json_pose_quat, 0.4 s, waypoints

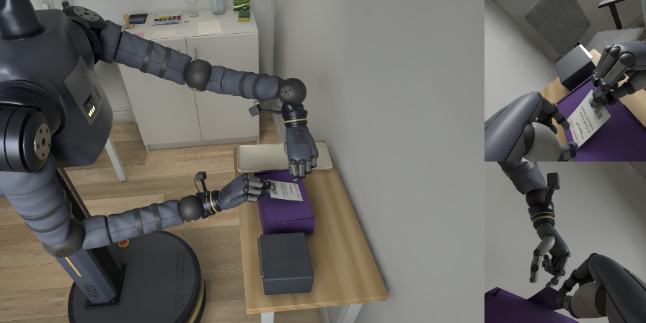R 529 -89 94, 95 4 -32, 32 -12 94, 0, tips 15 43 125, 16 54 125, 7 44 65, -10 42 58, -22 41 52. L 600 -63 111, 3 -3 -100, -4 100 -3, 11, tips 15 -28 124, 16 -65 126, 6 -44 75, -10 -40 66, -21 -39 60. Base. Camera 433 -678 755, 3 73 -68, 100 -8 -4
{"right": {"position": [0.529, -0.089, 0.094], "rotation": [0.376, 0.599, 0.547, 0.448], "gripper": 0.000, "thumb": [0.015, 0.043, 0.125], "index": [0.016, 0.054, 0.125], "middle": [0.007, 0.044, 0.065], "ring": [-0.010, 0.042, 0.058], "little": [-0.022, 0.041, 0.052]}, "left": {"position": [0.600, -0.063, 0.111], "rotation": [0.017, -0.018, 1.000, -0.015], "gripper": 0.011, "thumb": [0.015, -0.028, 0.124], "index": [0.016, -0.065, 0.126], "middle": [0.006, -0.044, 0.075], "ring": [-0.010, -0.040, 0.066], "little": [-0.021, -0.039, 0.060]}, "base": [0.000, 0.000, 0.000]}

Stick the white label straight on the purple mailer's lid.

{"right": {"position": [0.525, -0.089, 0.085], "rotation": [0.367, 0.606, 0.551, 0.441], "thumb": [0.016, 0.048, 0.123], "index": [0.017, 0.048, 0.123], "little": [-0.021, 0.041, 0.052]}, "left": {"position": [0.600, -0.076, 0.103], "rotation": [0.018, -0.018, 1.000, -0.015], "thumb": [0.015, -0.028, 0.125], "middle": [0.006, -0.044, 0.074]}}
